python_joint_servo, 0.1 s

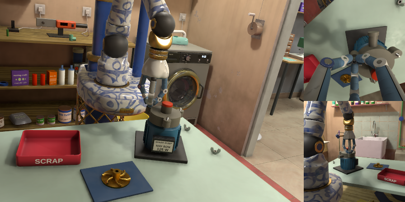R joints 2 13 11 116 -4 51 -25, 441 53 151, 1 -1 -100, 80 60 0, 10, tips 0 -13 146, 10 6 145, -12 8 146. Torso joints 516. Base. Camera 1257 -263 486, -87 34 -35, 31 94 14
arm.servo_j([0.027, 0.222, 0.191, 2.028, -0.067, 0.892, -0.443])
arm.gripper.move(0.010)
arm.move_thumb(0.000, -0.013, 0.146)
arm.move_index(0.010, 0.006, 0.145)
arm.move_middle(-0.012, 0.008, 0.146)
torso.move(0.516)
base.move(0.000, 0.000, 0.000)

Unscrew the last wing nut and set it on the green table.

arm.servo_j([0.085, 0.227, 0.255, 2.026, -0.090, 0.896, -0.890])
arm.gripper.move(0.000)
arm.move_thumb(0.000, -0.007, 0.143)
arm.move_index(0.003, 0.002, 0.141)
arm.move_middle(-0.002, 0.001, 0.141)
